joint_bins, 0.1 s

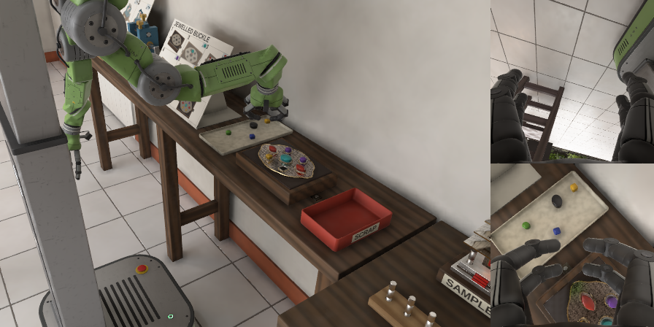R joints 1 -23 51 66 54 -89 60, 518 -93 901, 33 44 -83, 80 -61 0, 25, tips 18 -21 131, 18 21 131, -18 21 131, -18 -21 131. L joints 90 -5 19 24 135 44 -149, -7 440 592, -34 8 -94, 24 -96 -17, 126, tips 18 74 147, 18 -74 147, -18 -74 147, -18 74 147. Torso joints 825. Base. Camera -211 -1054 1478, 48 70 -53, 84 -55 3

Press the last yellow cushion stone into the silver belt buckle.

119 129 128 127 115 140 146 51 128 128 128 128 128 128 128 128 128 128 128 128 128 128 128 128 128 128 128 255 128 128 128 128 128 128 128 128 128 128 128 128 128 128 128 128
